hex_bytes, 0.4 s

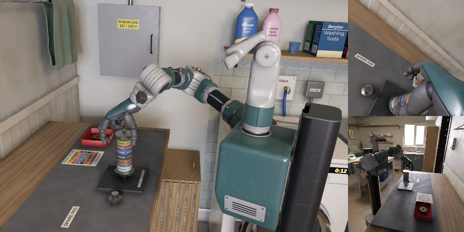R -148 394 835, 0 100 0, -99 0 11, 71, tips 15 3 124, 23 90 126, 6 90 125, -10 40 66, -21 39 59. Base. Camera 580, 2 34 94, 100 -5 0

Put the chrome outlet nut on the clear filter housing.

A807E5B767FE80F6B1419800800800800800800800800800800800800800800800800800800
